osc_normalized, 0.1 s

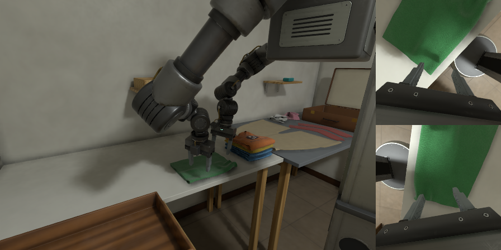R 413 -78 842, 5 11 -99, 98 20 7, 69. L 388 107 840, 10 -14 -98, -98 -19 -7, 69. Base. Camera -75 661 1234, 66 -69 -29, -72 -69 0

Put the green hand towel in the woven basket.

[0.061, 0.013, 0.008, -0.004, 0.005, 0.106, -0.25, -0.019, -0.028, 0.008, -0.007, 0.001, 0.101, -0.25, 0.000, 0.000, 0.000]
